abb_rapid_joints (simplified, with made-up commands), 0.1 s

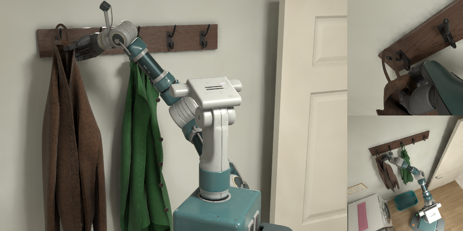R joints 130 39 -74 59 -116 74 -74, 671 -282 1790, 82 50 -29, 50 -86 -8, 13, tips 16 43 121, 21 69 125, 4 73 125, -13 81 122, -28 80 109. Torso joints 911. Camera -281 992 1942, 39 -89 -24, -92 -40 -1
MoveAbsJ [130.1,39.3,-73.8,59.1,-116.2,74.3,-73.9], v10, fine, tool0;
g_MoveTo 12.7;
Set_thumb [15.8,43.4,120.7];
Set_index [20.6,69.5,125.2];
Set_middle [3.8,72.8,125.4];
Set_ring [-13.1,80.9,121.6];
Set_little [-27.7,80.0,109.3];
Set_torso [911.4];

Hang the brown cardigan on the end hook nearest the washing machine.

MoveAbsJ [127.8,41.4,-73.9,61.3,-116.6,72.3,-73.3], v150, fine, tool0;
g_MoveTo 0.3;
Set_thumb [20.5,65.5,108.8];
Set_index [20.6,59.4,123.2];
Set_middle [4.3,62.1,122.2];
Set_ring [-12.4,77.4,121.1];
Set_little [-27.7,79.9,109.3];
